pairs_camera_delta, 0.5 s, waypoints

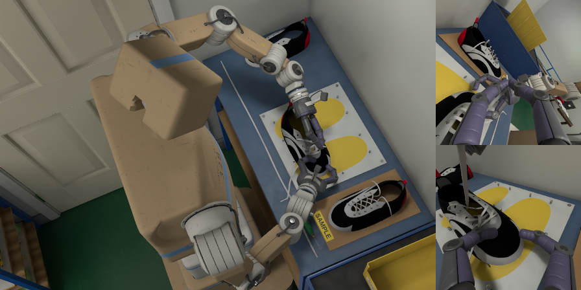R 336 54 1718, 42 -57 71, 88 43 -18, 33, tips 0 -25 130, 0 25 130. L 309 -3 1610, 37 92 -13, -55 11 -83, 0, tips 0 7 147, 0 -5 148. Base. Camera 1660, -12 -41 -90

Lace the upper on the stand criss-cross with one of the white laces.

R: position x=+0 y=+1 z=+1 rotation rx=-0.3 ry=+0.1 rz=+0.0 grip=+1 thumb thumb_x=+0 thumb_y=-1 thumb_z=+1 index index_x=+0 index_y=+0 index_z=+0 | L: position x=+3 y=-10 z=-24 rotation rx=-0.8 ry=-0.8 rz=-2.3 thumb thumb_x=+0 thumb_y=-13 thumb_z=-6 index index_x=+0 index_y=+18 index_z=-9 | base forward=+0 left=+0 turn_left=+0.0
